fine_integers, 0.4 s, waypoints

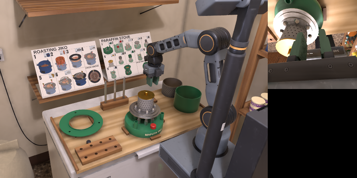R 461 55 250, 0 1 -100, 0 -100 -1, 28. Base. Camera -493 789 925, 72 -47 -52, -52 -85 5
46146,5513,25040,-31355,18,-17,2766,0,0,0

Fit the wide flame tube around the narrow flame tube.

53751,-5255,18979,-31392,17,-62,2766,3,0,-4
